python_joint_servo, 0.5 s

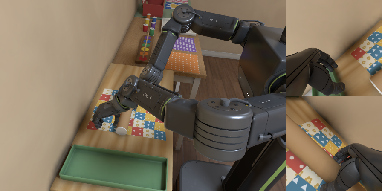R joints 98 14 -126 93 -129 52 -82, 568 -20 24, 0 0 -100, 100 7 0, 58, tips 13 4 104, 17 74 105, 3 74 105, -11 75 102, -23 76 91. L joints 105 40 -119 99 60 -52 73, 602 174 113, 0 0 -100, -100 0 0, 36, tips 13 -15 105, 18 -64 105, 3 -64 105, -10 -64 102, -23 -66 92. Torso joints 700. Base. Camera 444 664 661, 6 -77 -63, -99 -14 7
right.servo_j([1.703, 0.253, -2.198, 1.615, -2.248, 0.902, -1.436])
right.gripper.move(0.058)
right.move_thumb(0.013, 0.004, 0.104)
right.move_index(0.017, 0.074, 0.105)
right.move_middle(0.003, 0.074, 0.105)
right.move_ring(-0.011, 0.075, 0.102)
right.move_little(-0.023, 0.076, 0.091)
left.servo_j([1.825, 0.707, -2.074, 1.723, 1.053, -0.913, 1.277])
left.gripper.move(0.036)
left.move_thumb(0.013, -0.015, 0.105)
left.move_index(0.018, -0.064, 0.105)
left.move_middle(0.003, -0.064, 0.105)
left.move_ring(-0.010, -0.064, 0.102)
left.move_little(-0.023, -0.066, 0.092)
torso.move(0.700)
base.move(0.000, 0.000, 0.000)

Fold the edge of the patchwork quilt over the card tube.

right.servo_j([1.798, 0.316, -2.172, 1.602, -2.092, 0.894, -1.586])
right.gripper.move(0.044)
right.move_thumb(0.013, 0.010, 0.104)
right.move_index(0.018, 0.068, 0.105)
right.move_middle(0.003, 0.069, 0.105)
right.move_ring(-0.010, 0.068, 0.102)
right.move_little(-0.023, 0.069, 0.092)
left.servo_j([1.784, 0.620, -2.063, 1.601, 1.110, -0.901, 1.238])
